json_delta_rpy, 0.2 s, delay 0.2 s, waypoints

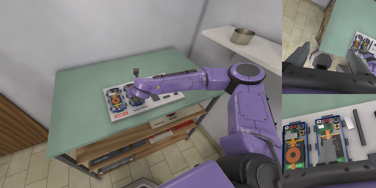R 560 -159 38, 64 1 -77, 1 -100 0, 0. L 504 339 385, 28 -18 -94, 17 -96 23, 94. Base. Head -22 48. Camera 120 -29 530, 62 -25 -74, -37 -93 0

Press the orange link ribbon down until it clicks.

{"right": {"position": {"x": 0.1, "y": -0.1, "z": -13.8}, "rotation": {"roll": 0.0, "pitch": 1.0, "yaw": -0.3}}, "left": {"position": {"x": 2.6, "y": -0.2, "z": -0.4}, "rotation": {"roll": 0.0, "pitch": 0.2, "yaw": 0.0}}}
